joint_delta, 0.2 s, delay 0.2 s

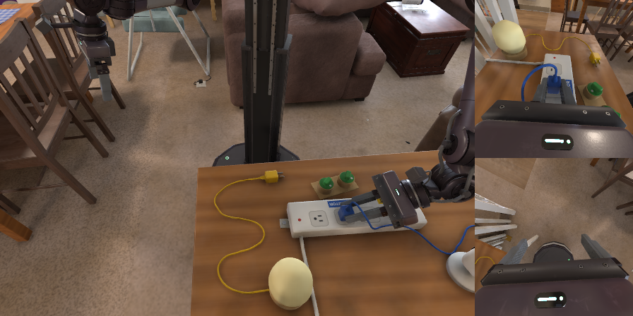R joints -28 5 13 136 18 -97 13, 326 -351 986, 19 -17 -97, -64 -77 0, 110. L joints 33 56 -79 56 -20 55 -155, 447 310 820, 28 -83 -48, -95 -32 0, 25. Torso joints 856. Base. Camera 798 171 1382, -61 -21 -77, -27 96 -5

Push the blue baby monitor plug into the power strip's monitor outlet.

R499499501501500501499500 L500507503509500497503475 B500500500
